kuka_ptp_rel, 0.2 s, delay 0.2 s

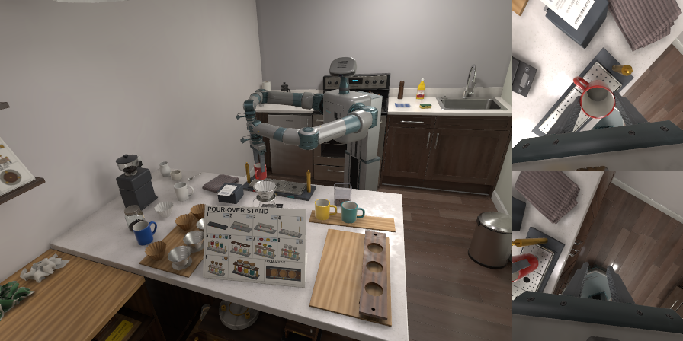R joints 99 45 -92 104 -83 92 86, 602 -250 199, 0 0 -100, -46 -89 0, 44. L joints 88 12 -86 78 88 -94 -112, 668 3 138, -1 0 -100, 4 -100 0, 75. Torso joints 786. Base. Camera 1239 1510 923, -30 -84 -45, -92 38 -10

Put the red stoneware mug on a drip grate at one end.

R: PTP_REL {A1 -0.01, A2 0.04, A3 0.00, A4 -0.01, A5 0.00, A6 -0.01, A7 -0.05}
L: PTP_REL {A1 -0.01, A2 -0.05, A3 0.01, A4 -0.05, A5 -0.02, A6 -0.02, A7 0.00}
L: GRIP(65.4)
